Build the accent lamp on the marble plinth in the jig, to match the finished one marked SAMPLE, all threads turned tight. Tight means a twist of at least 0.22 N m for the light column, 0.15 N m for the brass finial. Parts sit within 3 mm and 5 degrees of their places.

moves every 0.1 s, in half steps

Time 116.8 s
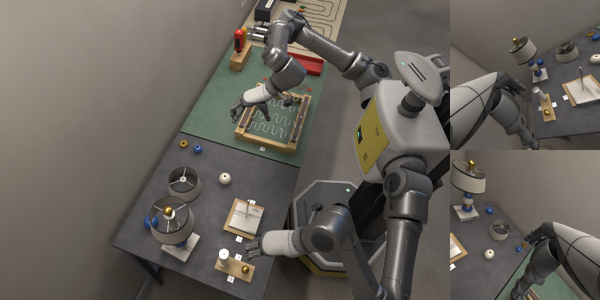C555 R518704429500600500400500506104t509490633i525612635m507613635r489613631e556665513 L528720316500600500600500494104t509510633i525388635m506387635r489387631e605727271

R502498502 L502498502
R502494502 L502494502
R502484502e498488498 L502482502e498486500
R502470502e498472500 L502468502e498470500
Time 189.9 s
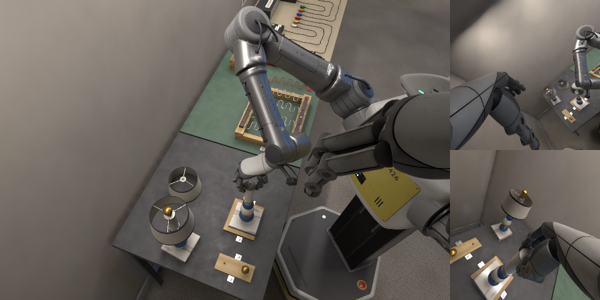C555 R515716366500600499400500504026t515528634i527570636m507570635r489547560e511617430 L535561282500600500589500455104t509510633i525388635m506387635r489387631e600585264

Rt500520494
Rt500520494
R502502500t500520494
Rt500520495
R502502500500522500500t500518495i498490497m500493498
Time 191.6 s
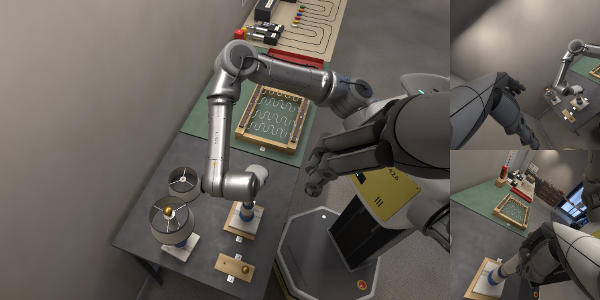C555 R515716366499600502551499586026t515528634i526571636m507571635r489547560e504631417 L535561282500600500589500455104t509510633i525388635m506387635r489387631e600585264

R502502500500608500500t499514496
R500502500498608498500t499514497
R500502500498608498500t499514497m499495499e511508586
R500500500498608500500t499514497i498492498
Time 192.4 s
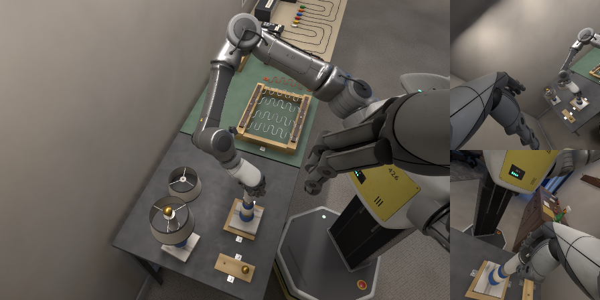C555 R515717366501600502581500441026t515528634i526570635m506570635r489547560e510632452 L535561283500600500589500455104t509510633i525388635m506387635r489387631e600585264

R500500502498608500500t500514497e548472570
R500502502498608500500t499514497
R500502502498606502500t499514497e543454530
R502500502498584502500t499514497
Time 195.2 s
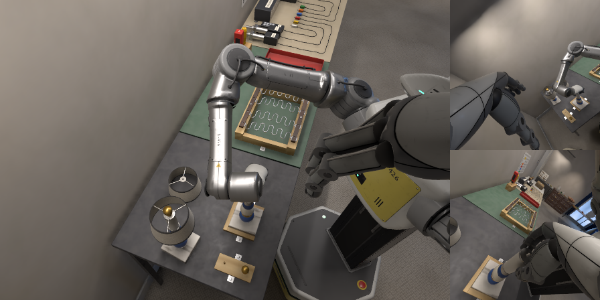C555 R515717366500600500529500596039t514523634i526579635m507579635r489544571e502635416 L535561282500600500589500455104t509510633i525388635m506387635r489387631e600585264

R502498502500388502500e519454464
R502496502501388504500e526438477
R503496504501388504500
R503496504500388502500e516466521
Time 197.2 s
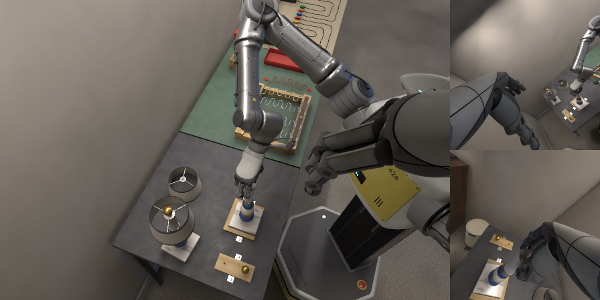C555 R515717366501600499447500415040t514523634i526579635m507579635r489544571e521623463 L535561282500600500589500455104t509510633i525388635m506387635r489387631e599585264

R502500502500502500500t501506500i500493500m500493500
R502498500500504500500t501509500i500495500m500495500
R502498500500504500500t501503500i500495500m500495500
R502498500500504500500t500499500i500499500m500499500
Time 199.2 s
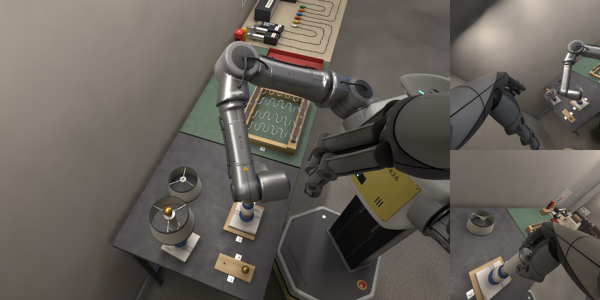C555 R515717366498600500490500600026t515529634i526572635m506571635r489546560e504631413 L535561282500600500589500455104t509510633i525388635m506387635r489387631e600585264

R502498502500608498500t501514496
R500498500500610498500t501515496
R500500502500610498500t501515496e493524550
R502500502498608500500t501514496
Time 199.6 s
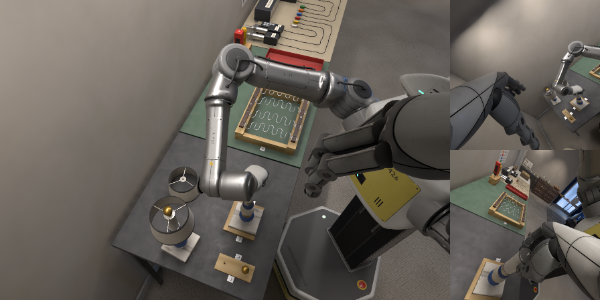C555 R515717366499600502557499582026t515529634i526572635m506571635r489546560e502636420 L535561282500600500589500455104t509510633i525388635m506387635r489387631e600585264

R502498502498608500500t501515496
R500498502498608498500t501515496i498492498
R500498502498608498500t501515496e515508589
R502498502498608500500t500515496
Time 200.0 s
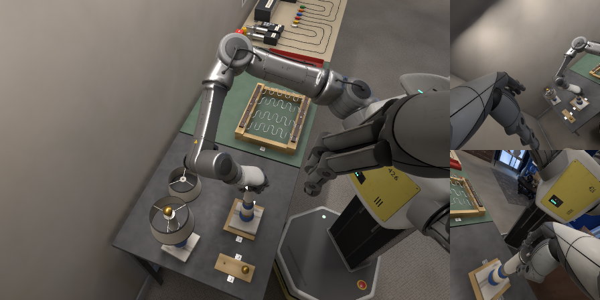C555 R515717366500600502600499507026t515529634i526572635m506571635r489546560e503638437 L535561282500600500589500455104t509510633i525388635m506387635r489387631e600585264

R502498502498608500500t500515496
R500498502498608500500t500515496e539492594
R500498502498608500500t500515496
R502498502496610501500t500515496
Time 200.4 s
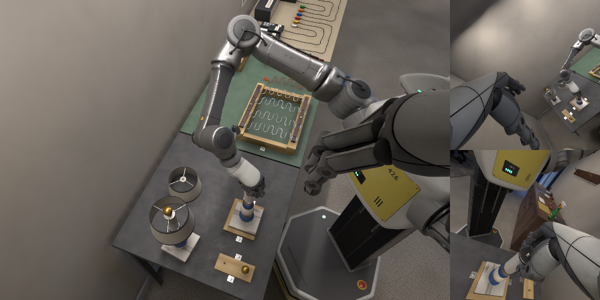C555 R515717366501600502581500442026t515529634i526572635m506571635r489546560e511636456 L535561283500600500589500455104t509510633i525388635m506387635r489387631e600585264

R502498502496610501500t500515496
R502500502498608500500t500515496e548442536
R502500502498600502500t500515496
R502498500498564502500t500515496
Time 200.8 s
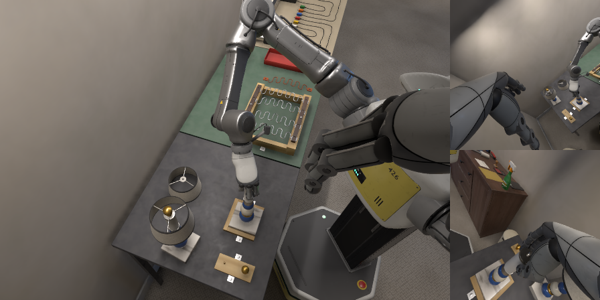C555 R515717366502600500507500400026t515529634i526572635m506571635r489546560e521623463 L535561283500600499589500455104t509510633i525388635m506387635r489387631e600585264

Rt500515496
R502498500t500515496
Rt500515496
Rt500511498i499494499m500496499
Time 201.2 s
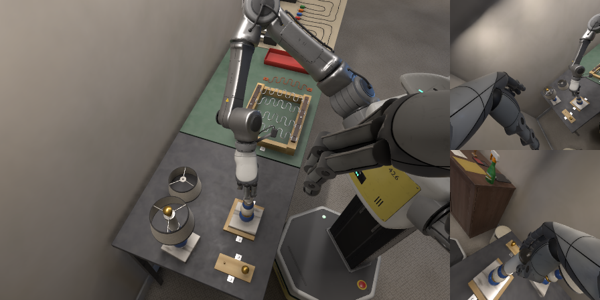C555 R515717366502600499497500400026t515529634i526572635m506571635r489546560e522619462 L534561283500600500589500455104t509510633i525388635m506387635r489387631e599585264

Rt500504500i500498500m500499500
R502498500500498500500t500499500i500500499m500501500
R502498502500496500500i500501500
R502500502500488500500
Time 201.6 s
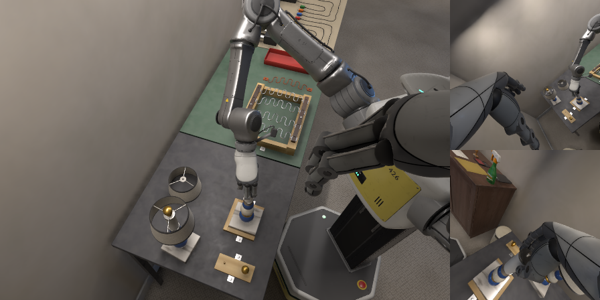C555 R515717366502600499498500400030t515527634i526573635m506572635r489546560e522620463 L535561282500600500589500455104t509510633i525388635m506387635r489387631e600585264

R502500500500452500500t500499500i500501500m500501500
R502500500500412500500t500497500i500503500m500503500
R502500500500392500500t499496500i500504500m500504500
R502498498498388498500t500497500e446548443
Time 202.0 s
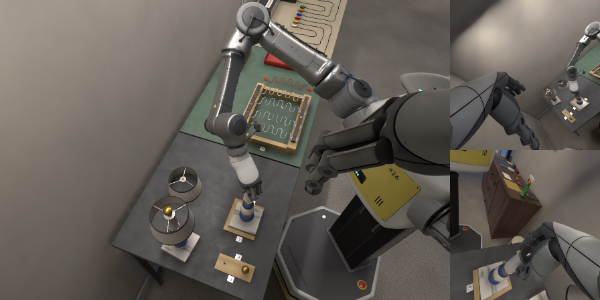C555 R515717366501600501550500413035t514524634i526576635m506575635r489546560e515634463 L535561283500600499589500455104t509510633i525388635m506387635r489387631e600585264

R504498497500390498500t500499500m500502500r500499502
R506498497500388500500i500501500m500502500r500498505
R506498497502388500500r500497507
R504498497502390500500i500501500m501501500r500498507
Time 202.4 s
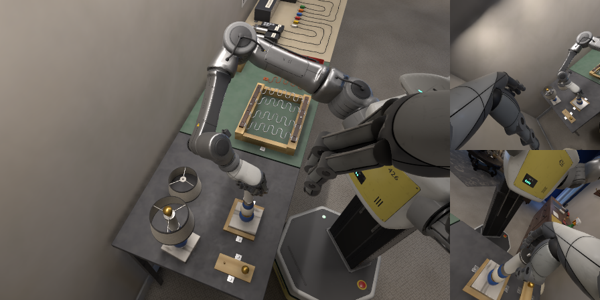C555 R515717366501600500597499477038t514523634i526578635m506578635r489544565e506639446 L535561282500600500589500455104t509510633i525388635m506387635r489387631e600585264

R504500499502388502500r500499506e471498392
R504500499502388502500
R504498499502388502500
R504498499502388502500
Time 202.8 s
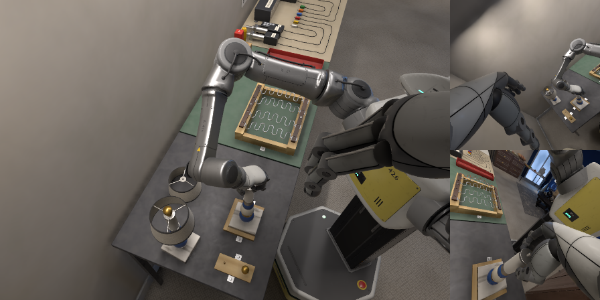C555 R515717366501600500584500555039t514523634i526578635m507578635r489543571e502639427 L535561282500600500589500455104t509510633i525388635m506387635r489387631e600585263

R504498501503388504500m500501500e501478422
R504498501503388504500
R502496502503388504500
R502498502502388502500e513466463
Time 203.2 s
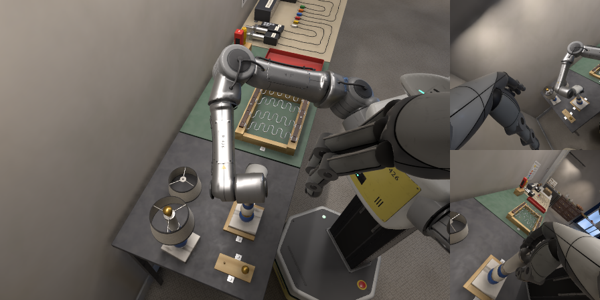C555 R515717366500600500517500599039t514523634i526578635m507579635r489543571e503634415 L535561282500600500589500455104t509510633i525388635m506387635r489387631e600585263

R500498502500388502500e525442471
R501498504500388502500
R503496504501388504500e518460509
R503496504500388502500
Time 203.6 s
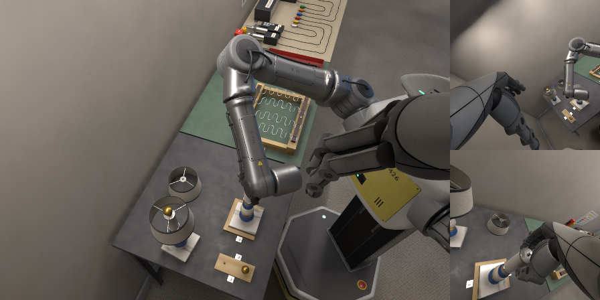C555 R515717366499600499439500580039t514523634i526578635m507579635r489543571e507624413 L535561282500600500589500455104t509510633i525388635m506387635r489387631e600585264

R500496502500388502500
R500498502498390502500
R501498504498388500500
R501498504498388500500
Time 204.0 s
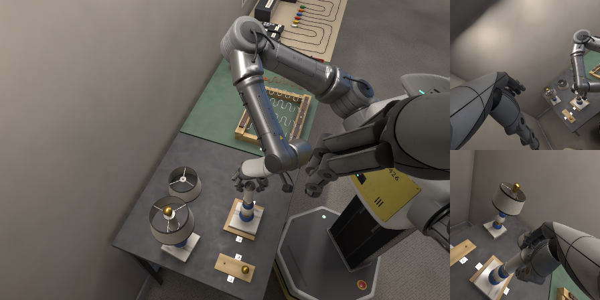C555 R515717366500600499400500510039t514523634i526578635m507579635r489543571e509621429 L535561282500600500589500455104t509510633i525388635m506387635r489387631e600585264

R501498504498390500500
R503498504498390500500e545512636
R502496502498398500500
R502496502498404500500
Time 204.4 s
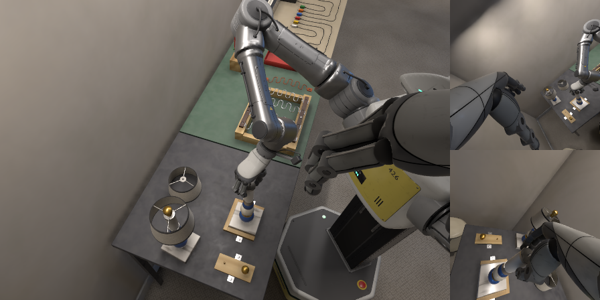C555 R515717366501600501423501436039t514523634i526578635m507579635r489543571e517623455 L535561283500600500589500455104t509510633i525388635m506387635r489387631e600585264

R500496500496428499500
R498496498494466499500e516502528
hold
hold
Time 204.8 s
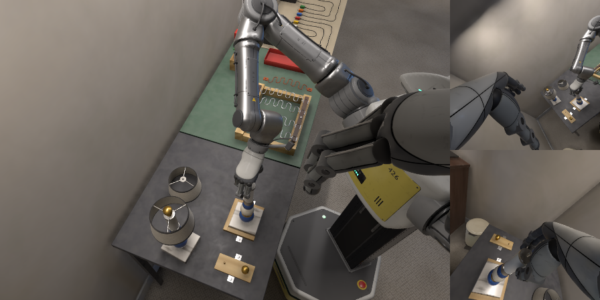C555 R515717366500600499447500415039t514523634i526578635m507579635r489543571e521623463 L535561283500600499589500455104t509510633i525388635m506387635r489387631e600585264

hold
hold
R502498502500502500500t500501500i500498500m500498500
Rt501505500i500495500m500495500
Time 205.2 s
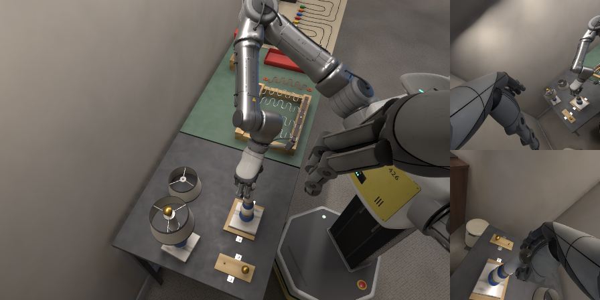C555 R515717366501600499447499415039t514523634i526578635m507579635r489543571e521623463 L535561282500600500589500455104t509510633i525388635m506387635r489387631e600585264

R504498499500504500500t501508500i500495500m500492500
R504500499500504500500t501504500i500495500m500495500
R502500500500506500500t500498500i500495500m500495500
R502498500500508500500t500502500i500499500m500498500
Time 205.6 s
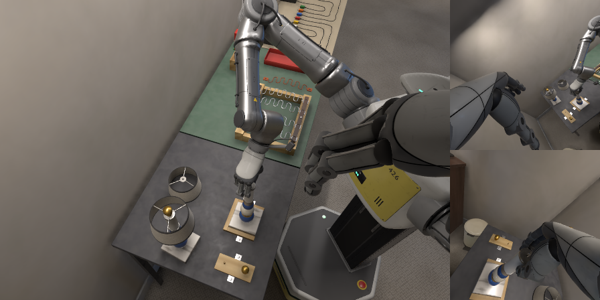C555 R515717366501600499444500417030t515527634i526573636m507572636r489543571e520623463 L535561282500600500589500455104t509510633i525388635m506387635r489387631e600585264

R504500499500518500500t501509498i499497499m500496498r500501499
R504500501500536500500t502516496i499495498m499494497r500500497
R504500501502566500500t501517496i499493498m499493497r500500497
R504498499502592502500t501515496m499492497r500500497e456488401
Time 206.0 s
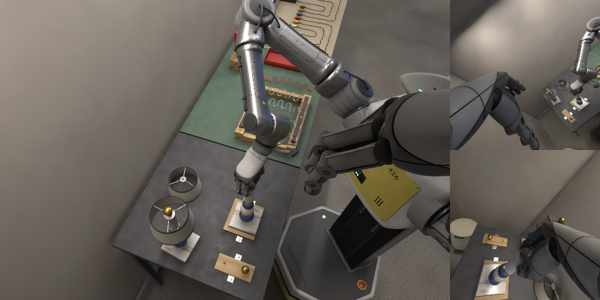C555 R515717366501600498429500430027t515529634i526573635m507572635r489543569e517623457 L535561283500600499589500455104t509510633i525388635m506387635r489387631e600585264

R504498497500606502500t501514497i499492498r500500497
R504498497500608502500t501514497r500500497e456492360
R504498499502610502500t501514496r500501497
R502498500504610501500t501515496r500501497
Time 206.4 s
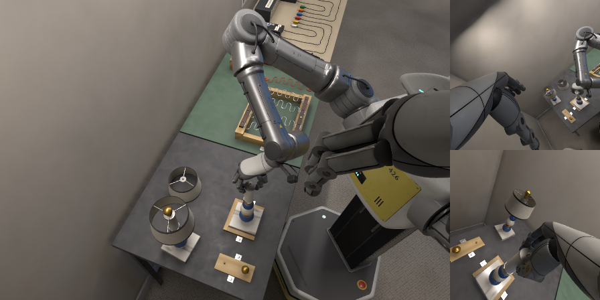C555 R515717366500600497400500508026t515529634i526572635m506571635r489544565e509622431 L535561282500600500589500455104t509510633i525388635m506387635r489387631e600585263

R504498499504610501500t501515496m500493498r500501497e480518396
R504498499502608502500t501515496
R502498500502608500500t501515496r500501498
R502498500502610500500t501515496e486530462
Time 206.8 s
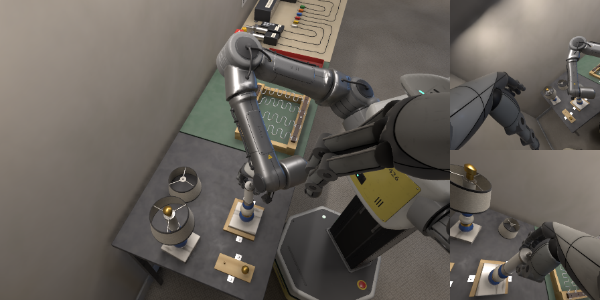C555 R515717366499600499429500570026t515529634i526572635m506571635r489545562e506627415 L535561282500600500589500455104t509510633i525388635m506387635r489387631e600585264

R502500500502610500500t501515496r500502499
R502500500500608500500t500515496
R502498502500608500500t500515496e488528512
R500498502500608500500t500514496i498492498
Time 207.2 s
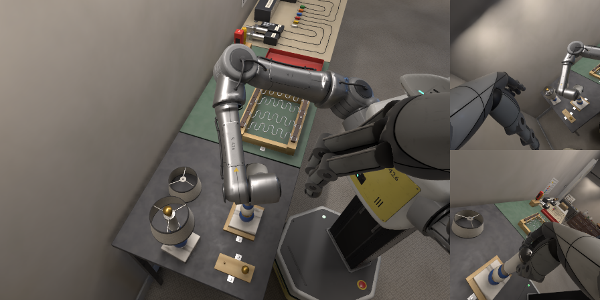C555 R515717366498600501501499600026t515529634i526572635m506571635r489547560e503633413 L535561282500600500589500455104t509510633i525388635m506387635r489387631e600585264

R502498502500608498500t500515496
R502500502498608498500t500515496e494524552
R500500502498608500500t500515496
R500498502498608500500t500515496
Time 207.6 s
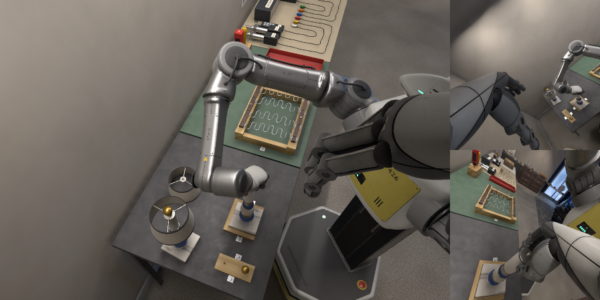C555 R515717366499600502579500562026t515529634i526572635m506571635r489547560e502637423 L535561282500600500589500455104t509510633i525388635m506387635r489387631e600585264

R502498502498606498500t500515496
R502498502498606498500t500515496e515506587
R502498502498608500500t500515496
R502498502498610500500t500515496
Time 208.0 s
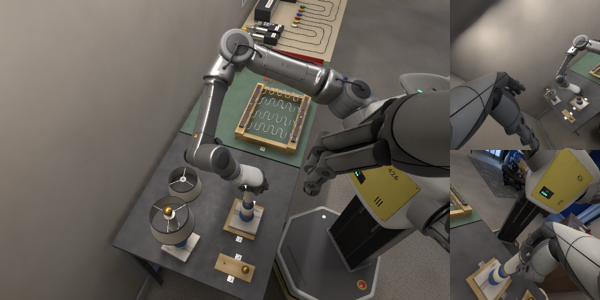C555 R515717366500600502599500488026t515529634i526572635m506571635r489547560e505638441 L535561282500600500589500455104t509510633i525388635m506387635r489387631e600585263

R502498502498608500500t500515496
R502498502498608500500t500515496
R502498502496608501500t500516496e550476578
R502500502496606501500t500515496
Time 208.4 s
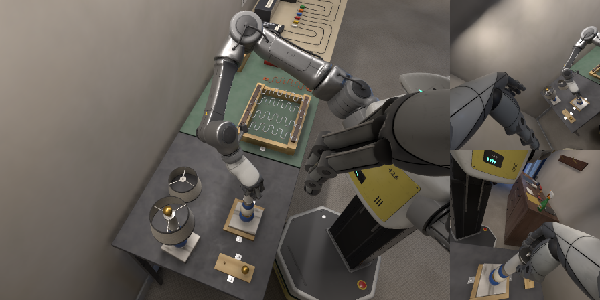C555 R515717366502600502560500420026t515529634i526572635m506571635r489547560e513635460 L535561283500600500589500455104t509510633i525388635m506387635r489387631e600585264

R502498502498606502500t500515496
R504498501498600502500t499515496
R504498499498564502500t499515496m501494498
R504498499498524502500t499515496
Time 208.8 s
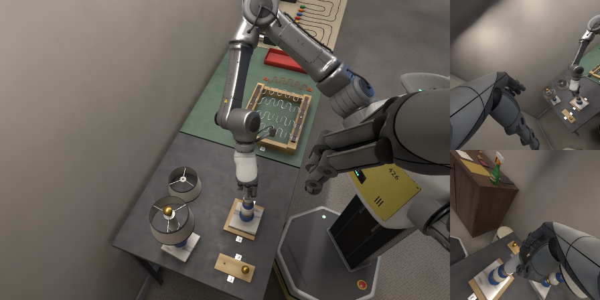C555 R515717366502600500498500400026t515529634i525572635m506571635r489547560e522621463 L535561283500600499589500455104t509510633i525388635m506387635r489387631e600585264

Rt499515496
Rt499516496
Rt499512497i499494499m500495498
R504498499500498500500t500505499i500498499m500498499
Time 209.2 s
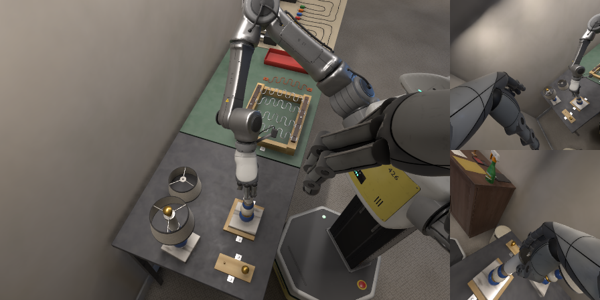C555 R515717366501600499496500400027t515528634i526572635m507571635r489547560e522620462 L534561283500600499589500455104t509510633i525388635m506387635r489387631e600585264

Rt500499500i500500499m499500500
R504498501500496500500i500501500m500501500
R504498501500490500500t500499500
R504500499500456500500i500501500m501501500
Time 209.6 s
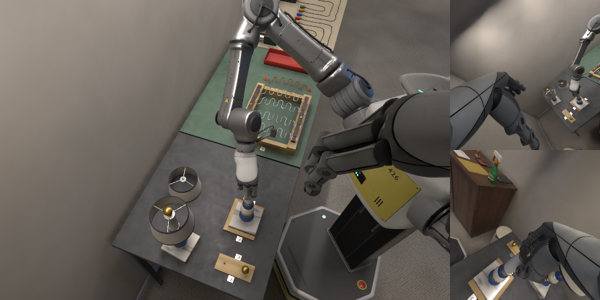C555 R515717366502600500499500400030t515527634i526573635m507572635r489547560e522622463 L535561282500600500589500455104t509510633i525388635m506387635r489387631e600585264

R502500500500416500500t500498500i500502500m500502500
R500500500500394500500t499496500i500504500m500505500e449576479
R500498498498388498500
R503498495500388498500t500499500r500499501
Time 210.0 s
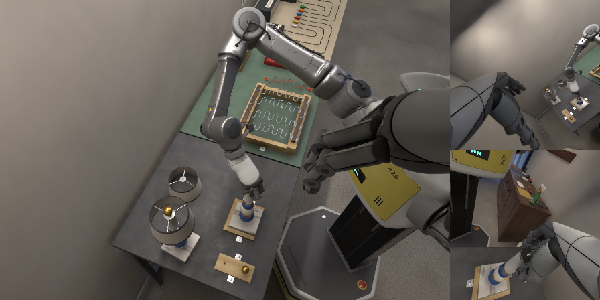C555 R515717366501600500564500424038t514523634i526577635m507577635r489547560e513636460 L534561283500600499589499455104t509510633i525388635m506387635r489387631e600585264

R506498497500388500500i500501500m500502500r500498505e449520408
R506498497500388500500i500501500r500497507
R504498497502388500500r500498507
R502500500502390502500r500499505
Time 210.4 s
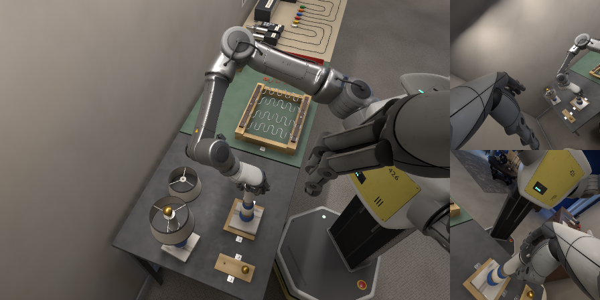C555 R515717366501600500600499495039t514523634i526578635m507579635r489544567e504640441 L535561282500600500589500455104t509510633i525388635m506387635r489387631e600585263

R502500500502388502500r500500504e480492396
R504498499502388502500
R504496499503388504500
R504498501503388504500
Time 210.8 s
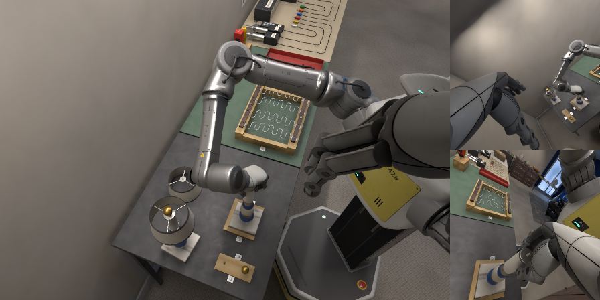C555 R515717366500600500572500569039t514523634i526578635m507579635r489544571e501638423 L535561282500600500589500455104t509510633i525388635m506387635r489387631e600585264

R502498502503388504500e505478432
R502498502502388502500
R502498502502388502500e514460458
R500498502501388504500e524442467
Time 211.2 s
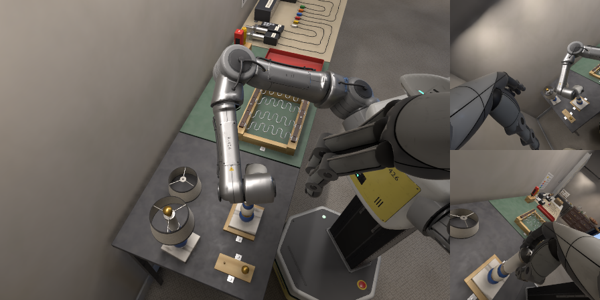C555 R516718366500600500509500600039t514523634i526578635m507579635r489544571e503632413 L535561282500600500589500455104t509510633i525388635m506387635r489387631e600585264

R500496502501388504500
R503496504500388502500e518462509
R501496504500388502500
R500498502500388502500
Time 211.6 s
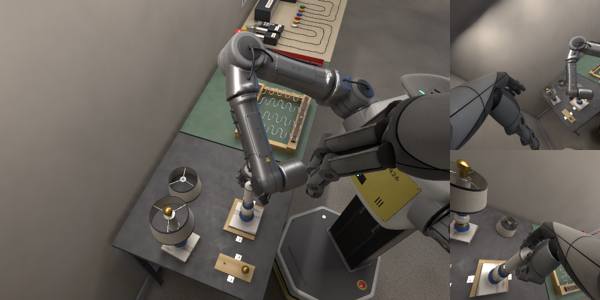C555 R515717366499600500426500567039t514523634i526578635m507579635r489544571e507623415 L535561282500600500589500455104t509510633i525388635m506387635r489387631e600585264

R500498502500388500500
R501498504498390500500
R501496504498390500500
R502496502498388500500
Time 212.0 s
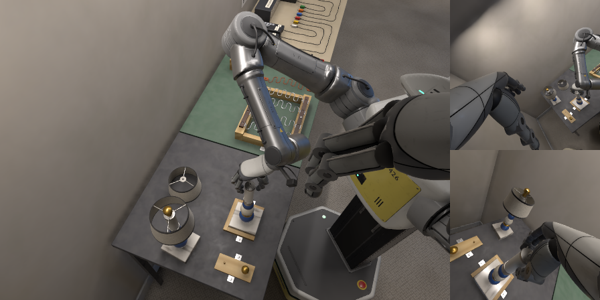C555 R515718366500600500400500492039t514523634i526578635m507579635r489544571e510621435 L535561282500600500589500455104t509510633i525388635m506387635r489387631e600585264

R502498502496390501500e544512640
R500498502496396501500
R500496502498404500500
R500496500496426501500e532504561
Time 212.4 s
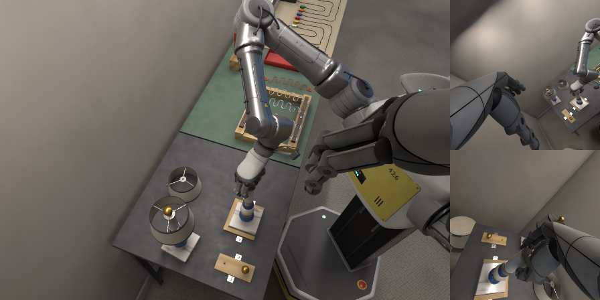C555 R515718366501600501427501431039t514523634i526578635m507579635r489544571e518623459 L535561283500600500589500455104t509510633i525388635m506387635r489387631e600585264

R500496498494462499500
R500496498496488499500
R502498500
hold
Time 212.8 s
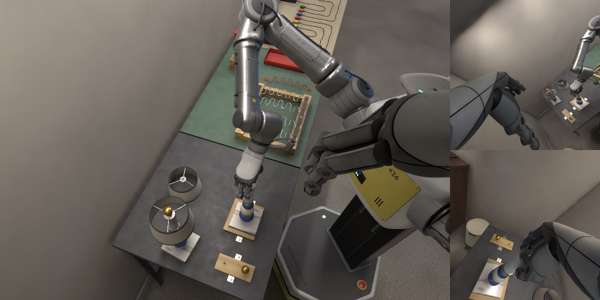C555 R515717366501600499447499415039t514523634i526578635m507579635r489544571e521623463 L535561282500600500589500455104t509510633i525388635m506387635r489387631e600585264

R502498502500502500500t500502500i500497500m500496500
Rt501506500i500494500m500493500
R504498499500504500500t501509500i500495500m500495500
Rt501504500i500495500m500494500
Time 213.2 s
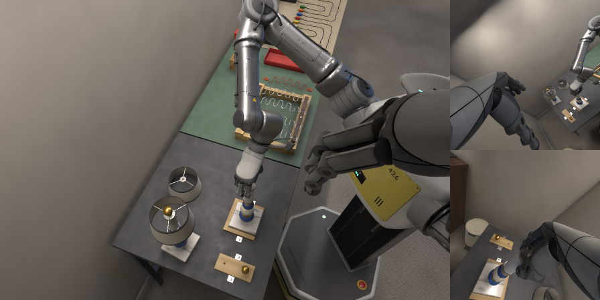C555 R515717366501600499446500416030t515527634i526573635m507573636r489544571e521623463 L535561283500600500589500455104t509510633i525388635m506387635r489387631e600585264

R502500500500504500500t500499500i499500500m500498500
R502500500500506500500t500505498i499497499m500497498r500500499
R504500499500512500500t501512497i499495498m499495497r500500497
R504500499500524500500t501517496i499493498m499493497
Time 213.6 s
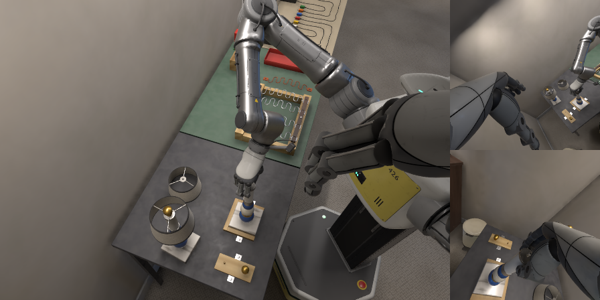C555 R515717366501600499442500419028t515528634i525572635m507572635r489544570e520623462 L535561282500600500589500455104t509510633i525388635m506387635r489387631e600585264

R504498499500548500500t501515497r500500497
R504498499500578500500t501515496r500500497e463494426
R504498497500600502500t501514496r500500497
R504498497502608502500t500513496i499492498r500500497e451492365
